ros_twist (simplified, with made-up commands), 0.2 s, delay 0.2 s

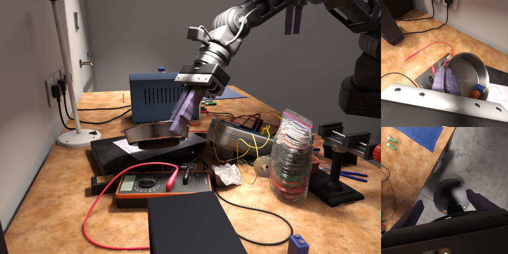R 390 36 296, 0 0 -100, 0 -100 0, 110. L 374 891 133, 14 66 -74, 94 -33 -11, 6. Camera 32 1357 335, 51 -79 -33, -84 -54 0

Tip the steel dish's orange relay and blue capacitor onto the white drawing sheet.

right_twist: {linear: {x: 0.000, y: 0.000, z: 0.000}, angular: {x: 0.00, y: 0.00, z: 0.00}}
right_gripper: {position: 0.110}
left_twist: {linear: {x: 0.025, y: -0.021, z: 0.016}, angular: {x: 0.31, y: 0.35, z: 0.00}}
left_gripper: {position: 0.000}
